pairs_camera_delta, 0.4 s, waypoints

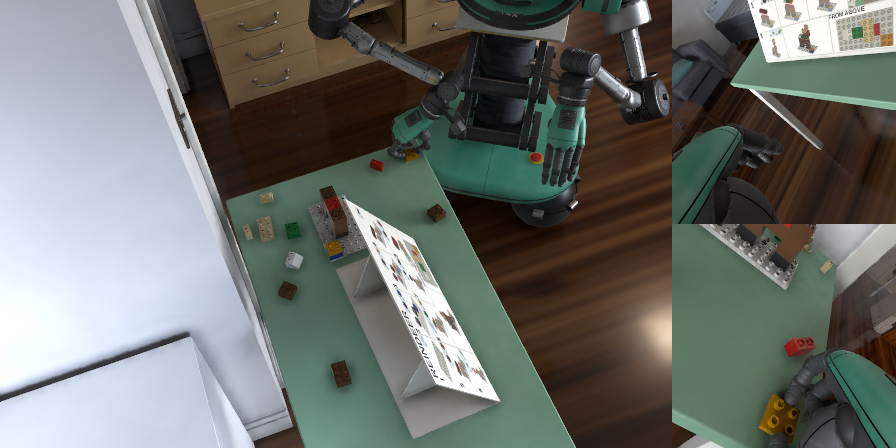R 182 -171 1925, 8 54 84, -96 27 -8, 16, tips 17 25 107, 18 67 108, 6 44 65, -10 41 58, -21 40 53. L 471 -143 1699, 8 53 84, 27 -83 49, 96, tips 15 12 123, 21 -106 124, 4 -106 125, -13 -107 122, -28 -104 102. Base. Camera 1546, -8 -53 -84

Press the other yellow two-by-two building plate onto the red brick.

R: position x=-36 y=+15 z=-53 rotation rx=+0.2 ry=-0.5 rz=-0.2 grip=-15 thumb thumb_x=+0 thumb_y=+8 thumb_z=-3 index index_x=+1 index_y=-9 index_z=-4 middle middle_x=+0 middle_y=+1 middle_z=-3 ring ring_x=+0 ring_y=+0 ring_z=-1 little little_x=+0 little_y=+0 little_z=-1 | L: position x=+0 y=+0 z=+0 | base forward=+0 left=+0 turn_left=+0.0
